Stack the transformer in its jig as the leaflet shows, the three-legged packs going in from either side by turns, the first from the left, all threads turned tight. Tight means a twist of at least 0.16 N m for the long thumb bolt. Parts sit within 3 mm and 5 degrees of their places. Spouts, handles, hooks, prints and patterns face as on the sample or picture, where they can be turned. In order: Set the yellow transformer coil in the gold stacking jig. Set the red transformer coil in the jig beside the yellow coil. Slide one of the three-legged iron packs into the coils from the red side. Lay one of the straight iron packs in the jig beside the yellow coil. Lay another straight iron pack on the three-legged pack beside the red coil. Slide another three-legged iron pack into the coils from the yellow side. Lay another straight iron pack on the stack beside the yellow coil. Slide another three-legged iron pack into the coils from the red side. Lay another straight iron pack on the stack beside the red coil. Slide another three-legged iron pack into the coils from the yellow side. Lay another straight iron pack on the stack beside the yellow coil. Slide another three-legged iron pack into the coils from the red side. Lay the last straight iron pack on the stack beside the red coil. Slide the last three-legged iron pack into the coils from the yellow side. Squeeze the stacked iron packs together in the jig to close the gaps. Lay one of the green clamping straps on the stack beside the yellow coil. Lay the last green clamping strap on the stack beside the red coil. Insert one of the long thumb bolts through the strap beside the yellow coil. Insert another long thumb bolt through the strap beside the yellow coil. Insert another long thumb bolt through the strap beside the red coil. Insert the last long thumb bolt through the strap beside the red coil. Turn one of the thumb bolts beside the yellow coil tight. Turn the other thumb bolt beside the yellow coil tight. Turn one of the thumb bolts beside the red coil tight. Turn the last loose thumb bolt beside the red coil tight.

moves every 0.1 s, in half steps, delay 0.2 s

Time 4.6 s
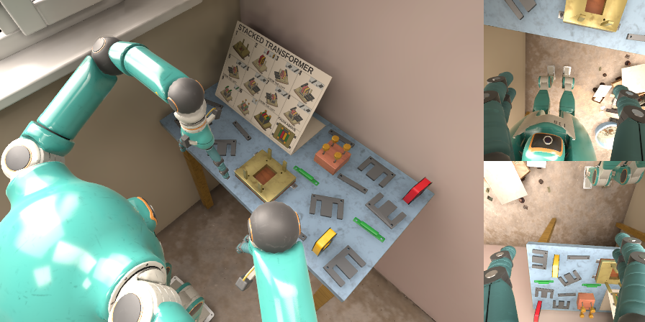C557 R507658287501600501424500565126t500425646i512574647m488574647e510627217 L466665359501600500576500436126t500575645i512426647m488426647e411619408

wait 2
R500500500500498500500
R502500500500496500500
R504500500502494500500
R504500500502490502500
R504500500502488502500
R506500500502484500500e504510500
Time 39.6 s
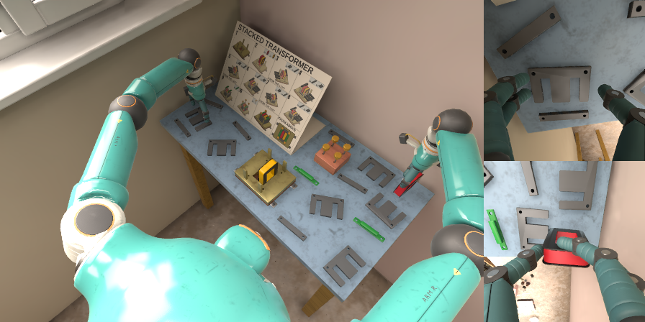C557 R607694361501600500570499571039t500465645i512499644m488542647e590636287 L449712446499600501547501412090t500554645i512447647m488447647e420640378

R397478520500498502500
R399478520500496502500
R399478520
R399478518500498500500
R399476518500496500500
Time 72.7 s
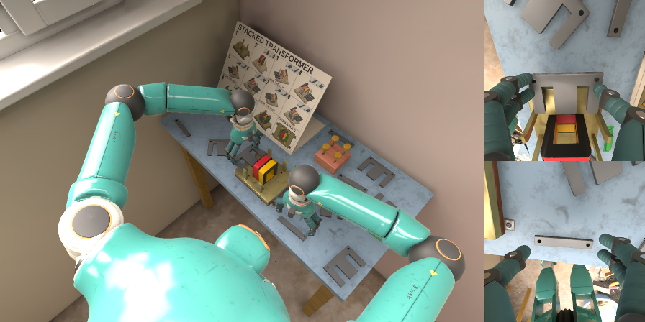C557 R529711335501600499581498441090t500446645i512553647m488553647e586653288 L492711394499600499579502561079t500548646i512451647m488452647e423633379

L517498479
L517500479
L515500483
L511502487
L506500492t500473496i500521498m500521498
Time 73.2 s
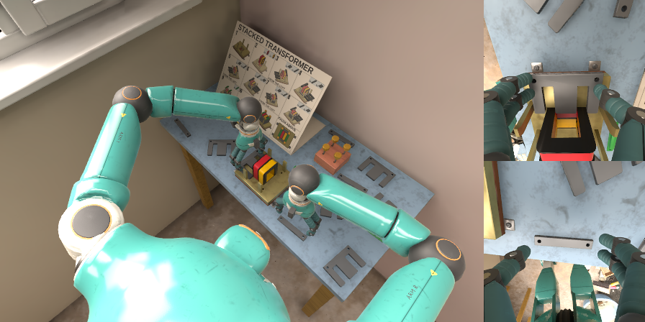C557 R529711335501600499581498441090t500446645i512553647m488553647e586653288 L496712389498600499579502562079t500548646i512451647m488452647e426633378

L502500496500500500500t500491500i500508500m500507500
Lt500503500i500499500m500498500
Lt500505500i500498500m500497500
Lt500505500m500496500
Lt500505500m500497500
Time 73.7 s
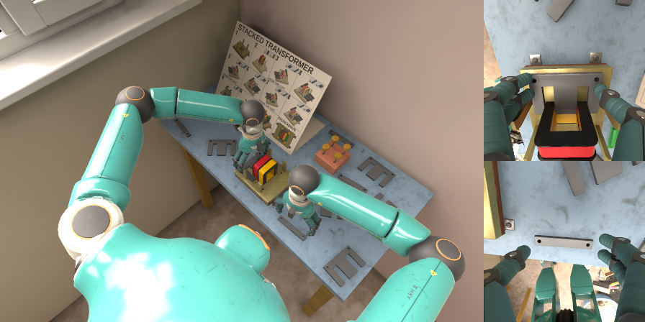C557 R529711335501600499581498441090t500446645i512553647m488553647e586653288 L497712388498600500579502562080t500548646i512451647m488452647e427633378

hold
Lt500503500
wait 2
L500498500
L500496500
Lt500502499
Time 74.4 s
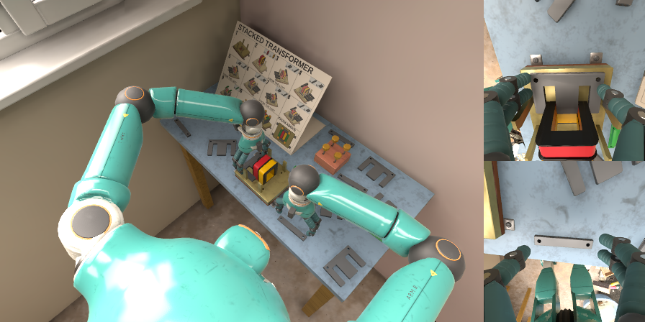C557 R529711335501600499581498441090t500446645i512553647m488553647e586653288 L497712388498600499579502562087t500553646i512449647m488449647e427633378

Lt500499500
Lt500498500
hold
L500500502t500495500i500504500m500504500
L493496510t500495500
L483494517502502498500t500498500i500499500m500499500
L474496527502504498500t500493500i500505500m500505500
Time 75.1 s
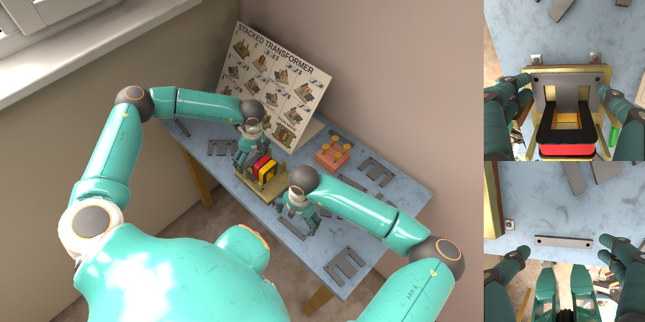C557 R529711335501600499581499441090t500446645i512553647m488553647e586653288 L497711388498600499579502561084t500551645i512450647m488450647e426633378

L472502528502504498500t500499500i500502500m500502500
L481510521500502498500t500495500i500506500m500506500
L491514510t500486499i500513499m500512499
L504510496t500499500i500502500m500502500e504498500
L511504487t500504500i500496500m500497500
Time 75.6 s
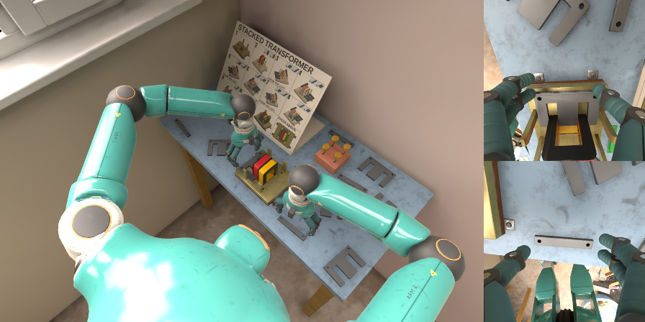C557 R529711335501600499581499441090t500446645i512553647m488553647e586653288 L491712394500600501580500560075t500547646i512454647m488454647e422633378

L515500485t500509500
L515500485i500495500m500494500
L515500485t500504500
L515500485m500497500
L509500490
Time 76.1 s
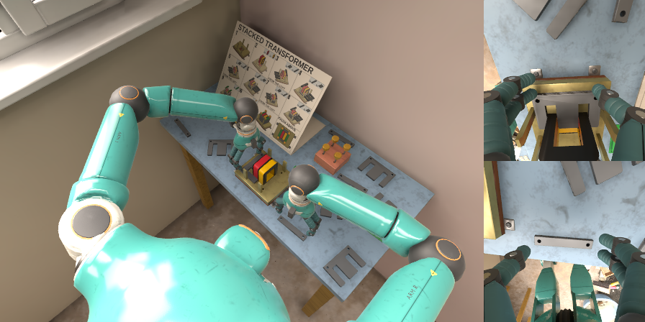C557 R529711335501600499581498441090t500446645i512553647m488553647e586653288 L494713391500600501580500560075t500546645i512454647m488455647e424633379

L502500496
Lt500500499m500500499
Lt500499500m500501500
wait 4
R502520500500502502500
R502538500500504502500
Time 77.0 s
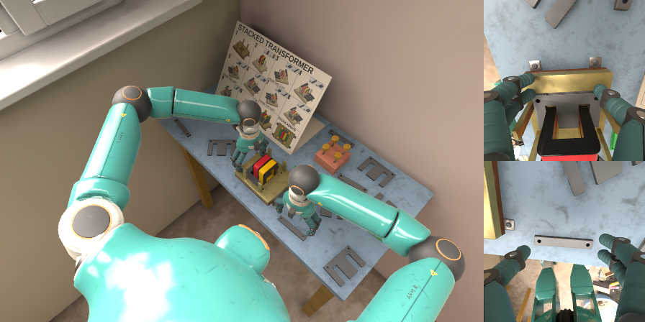C557 R529711335501600499581499441090t500446645i512553647m488553647e586653288 L496713389500600500580500560077t500548645i512454647m488453647e425633379

R502540500
R500528500
R500514500
hold
hold
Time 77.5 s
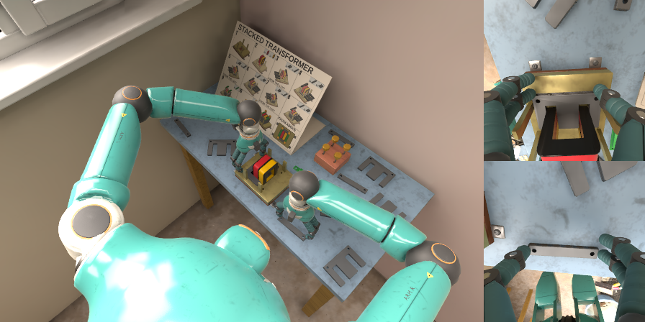C557 R529719335500600499580499440090t500446645i512553647m488553647e586657287 L496713389500600500580500560077t500548645i512454647m488453647e425633379

Rt500508500i500497500m500496500
Rt500516500i500489500m500488500
Rt500514500m500488500
Rt500504500i500489500m500488500
Rt500495500i500488500m500499500
Ri500488500
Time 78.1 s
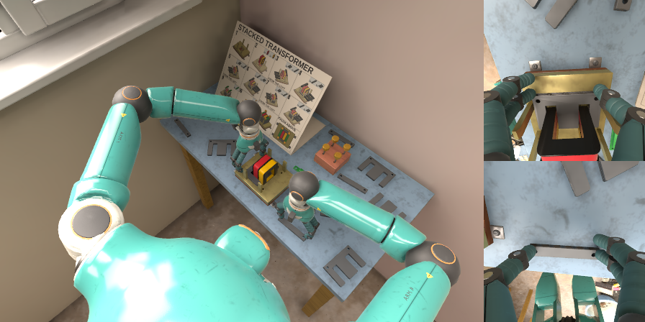C557 R529719335500600499580499440076t500453646i512543647m488550647e586657287 L496713389500600500580500560077t500548645i512454647m488453647e425633379

Ri500488500m500501500
Ri500488500m500502500
Rt500502500m500499500
Rt500516499i500492498m500489500
Rt500531496i500485495m500477498
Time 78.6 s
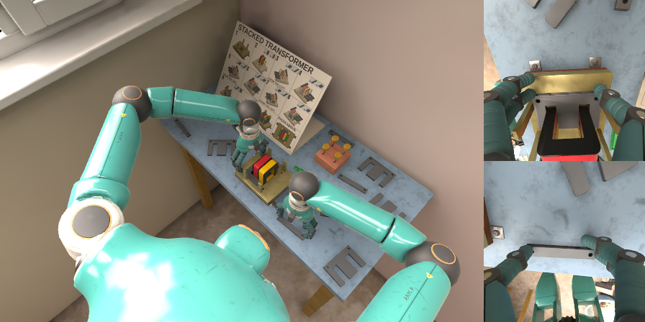C557 R529719335500600499580499440072t500449646i512526647m488549647e586657287 L496713389500600500580500560077t500548645i512454647m488453647e425633379

Rt500539491i500479491m500469495
Rt500534489i500477491m500470493
Rt500525490i500482494m500475493
Rt500515495i500491498m500482496
Rt500486510i500519509m500508506
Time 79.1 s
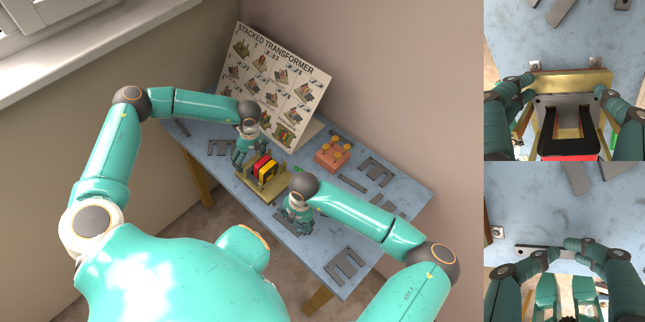C557 R529719335500600499580499440000t500493636i512502638m488514641e586657287 L496713389500600500580500560077t500548645i512454647m488453647e425633379

Rt500483510i500519508m500512507
Rt500482508i500519506m500515506
Rt500482503i500519502m500516502
Rt500475501i500522501m500522501
Rt500465499i500526500m500529500
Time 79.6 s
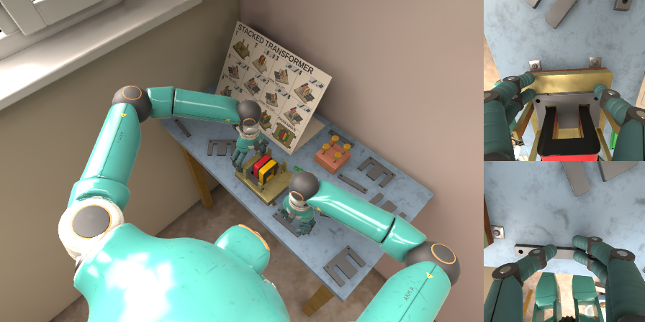C557 R529719335500600499580499440023t500480645i512520646m488520646e586657287 L496713389500600501580500560077t500548645i512454647m488453647e425633379

Rt500461497i500525500m500534498
Rt500468495i500517499m500520499
Rt500490499m500507499
Rt500506501m500498500
Rt500512503
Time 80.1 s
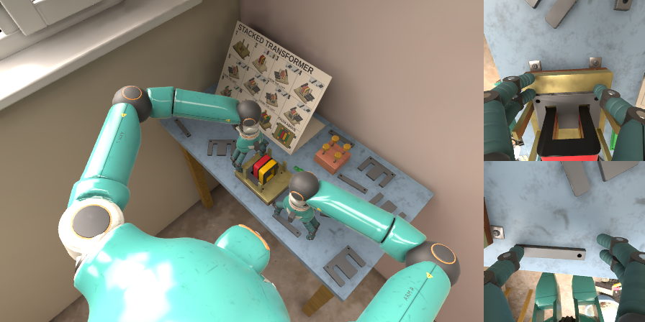C557 R529719335500600499580499440104t500433642i512552647m488557646e586657287 L496713389500600500580500560077t500548645i512454647m488453647e425633379

Rt500509502
hold
hold
R500486500
R500472500t500501500
R500466500
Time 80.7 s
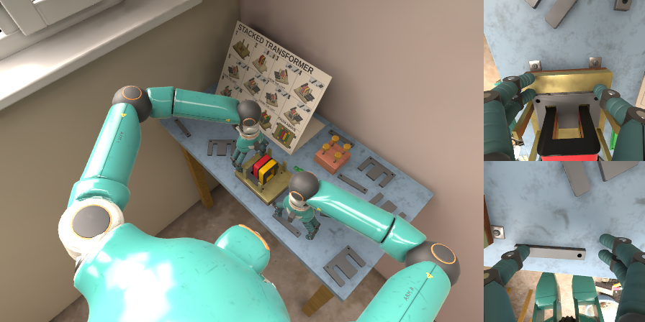C557 R529719335500600499580499440092t500445645i512553646m488554646e586657287 L496713389500600500580500560077t500548645i512454647m488453647e425633379

R500468500
R500480500
hold
hold
hold
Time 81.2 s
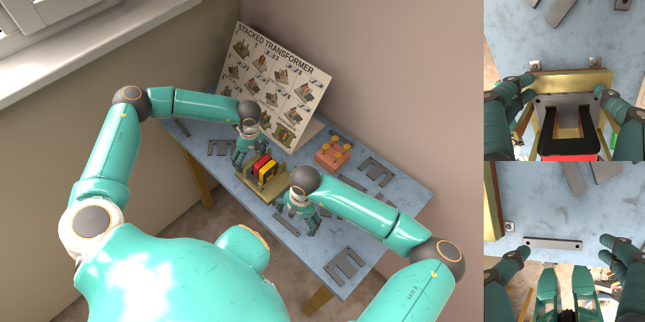C557 R529712335500600499580499440091t500446645i512553646m488554646e587653288 L496713389500600500580500560077t500548645i512454647m488453647e425633379

R485500511 L498490504
R473500520 L494480508500502498500t500505500i500495500m500495500
R477500515 L481480515500512498500t500507500i500493500m500493500
R492500506 L469486522500522500500t500506500m500494500
R500500500502498500500 L462490528500528502500
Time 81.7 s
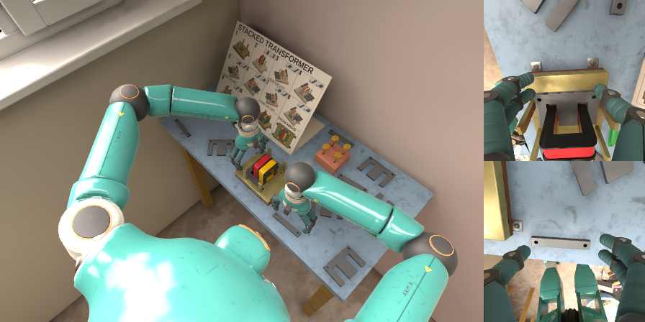C557 R525712338500600499580499440091t500446645i512553646m488554646e583654291 L494710391501600501583499557084t500551646i512450647m488450647e423631379

L458494532500532502500
R500500500500500500500 L454496533500536500500
R500500500 L452496535500538500500
L441496543500546500500
L427496554500556500500
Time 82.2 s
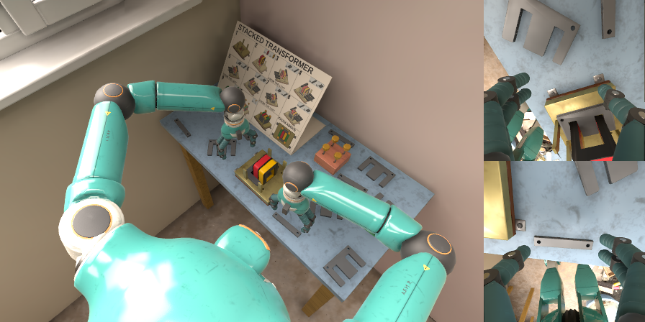C557 R525712338500600500580499440091t500446645i512553646m488554646e583654291 L482708400500600501596500528090t500554646i512447647m488447647e413630378

L418498561500564500500
L414500563500568502500
L414504561500568502500
L416506561500568500500
L416508563500568500500
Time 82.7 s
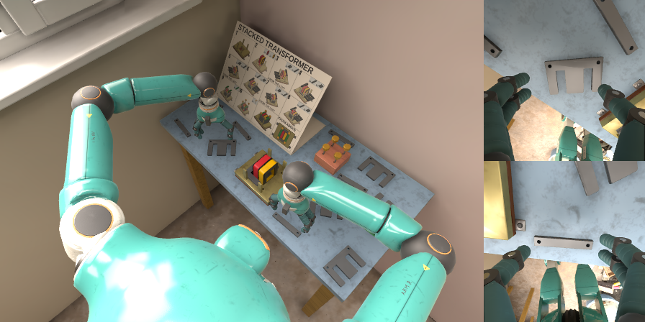C557 R525712338500600500580499440091t500446645i512553646m488554646e584654291 L460708416499600501596501471090t500554646i512447647m488447647e401630375

L416510563500566500500e482502493
L418512559500564502500
L425512554502560500500
L442514541500548500500
L460508532500534500500
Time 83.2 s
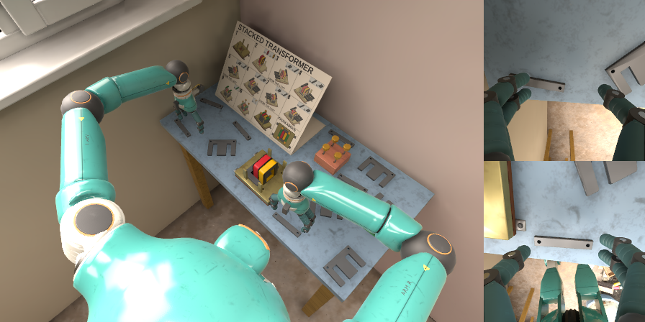C557 R525712338500600500580499440091t500446645i512553646m488554646e583654291 L438711432500600501562501422090t500554646i512447647m488447647e396632374

L481504517502518502500
hold
hold
R500520500 L500498500500500500500
R500540500500502500500
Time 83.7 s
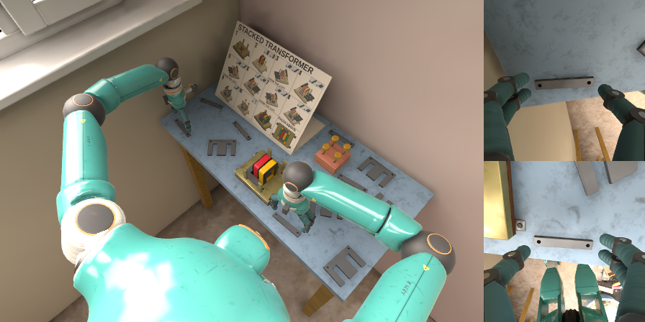C557 R525712338500600500580499440091t500446645i512553646m488554646e583654291 L432712436499600502549502413090t500554646i512447647m488447647e396633374

R500540500
R500528500
R500514500 L500500500
hold
R500502500
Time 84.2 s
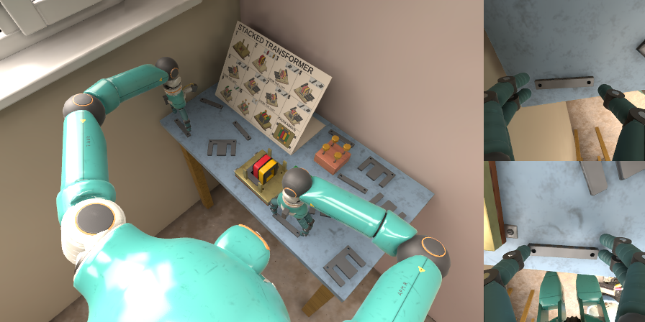C557 R525720338500600500580499440091t500446645i512553646m488554646e583658290 L432712436499600501549502413090t500554646i512447647m488447647e396633374

Rt500508500i500491500m500491500
Rt500511500i500488500m500487500
Rt500511500i500488500m500487500
Rt500509500i500488500m500487500
Rt500496500i500488500m500499500
Ri500488500
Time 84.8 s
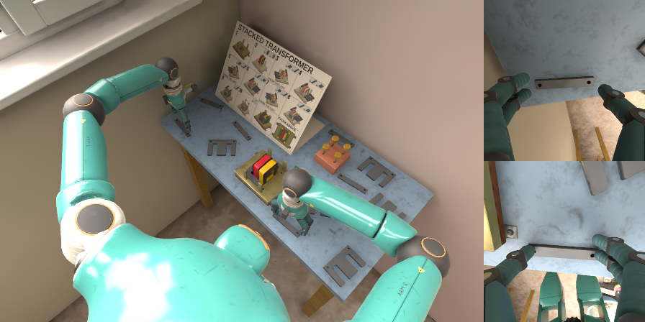C557 R525719338500600500580499440076t500451645i512541646m488548646e583658290 L432712436499600501549502413090t500554646i512447647m488447647e396633374

Ri500488500
Ri500488500m500500501
Rt500508500i500497499m500494500
Rt500523498i500490497m500483499
Rt500536494i500482494m500473497
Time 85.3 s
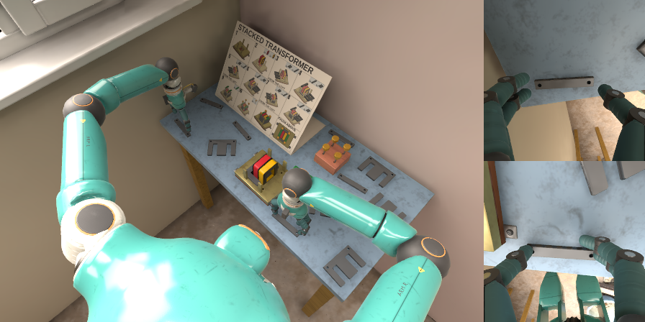C557 R525719338500600500580499440069t500449645i512525646m488547646e583658290 L432712436499600501549502413090t500554646i512447647m488447647e396633374

Rt500539492i500480493m500468496
Ri500486495m500466495
Ri500494498
Ri500499500
Ri500501501m500460495
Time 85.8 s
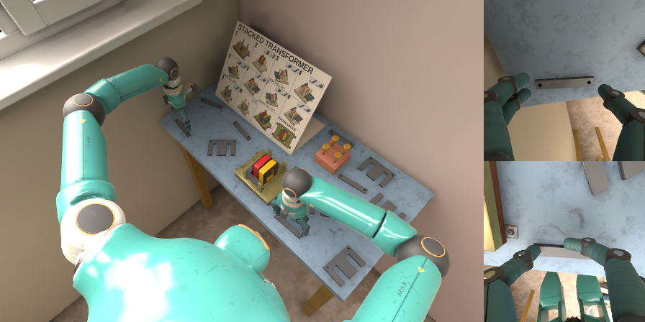C557 R525719338500600500580500440054t500460645i512506639m488556646e583658290 L432712436499600501549502413090t500554646i512447647m488447647e396633374

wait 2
R500500500
R500494500
R500482500
R500470506498510498500
R497462516498524498500
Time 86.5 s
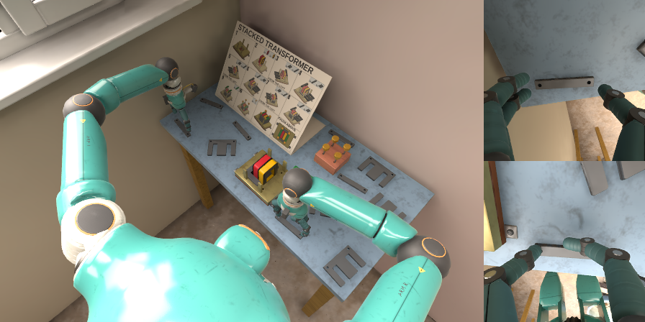C557 R525719338500600500580500439054t500461645i512506640m488557646e583658290 L432712436499600501549502413090t500554646i512447647m488447647e396633374

R494464528500540500500
R494472538500556500500
R494480542500566500500
R492486542500568498500
R494490542500566498500
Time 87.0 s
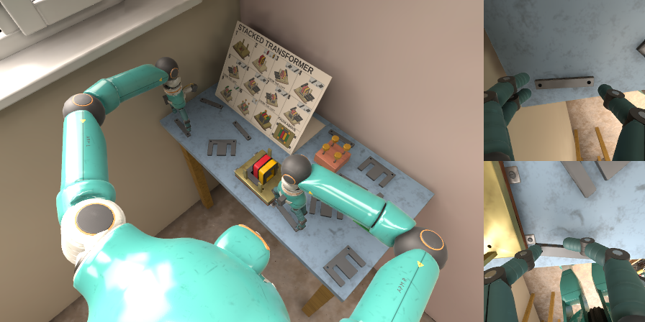C557 R524711343500600499559499419054t500461645i512506640m488557646e580654294 L432712436499600501549502413090t500554646i512447647m488447647e396633374

R494494542500564500500
R494496538502558500500
R494498530502546498500
R495500526500542498500
R494500528500546500500e477510515
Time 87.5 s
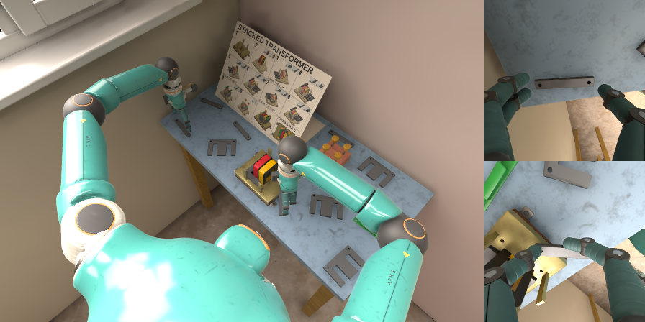C557 R522708355500600499498499400054t500461645i512506640m488557646e572654301 L432712436499600501549502413090t500554646i512447647m488447647e396633374

R494500534500554500500
R494502538500560500500
R494500538500556498500
R494502530500544498500
R497504518502528500500
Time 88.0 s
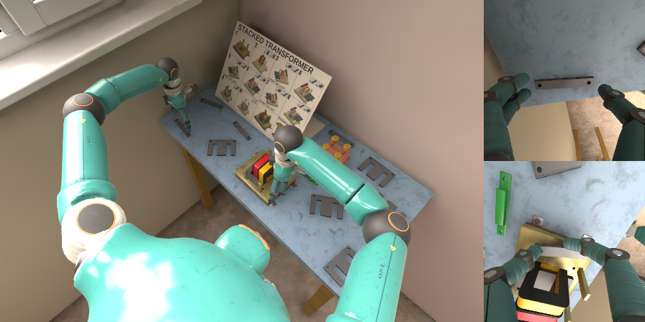C557 R521708364500600499450499413054t500461645i512506640m488557646e565656305 L432712436499600502549502413090t500554646i512447647m488447647e396633374

R500502506502512500500
hold
R500500500500500500500
hold
hold
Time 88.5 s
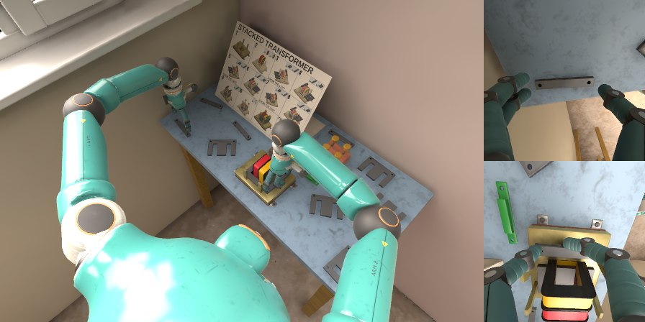C557 R520709367501600499436500423054t500461645i512506640m488557646e563656306 L432712436499600501549502413090t500554646i512447647m488447647e396633374

R498512500500498502500
R496520502500496502500
R496516504500494502500
R496506508500492502500
R498502506500494500500
R500500504
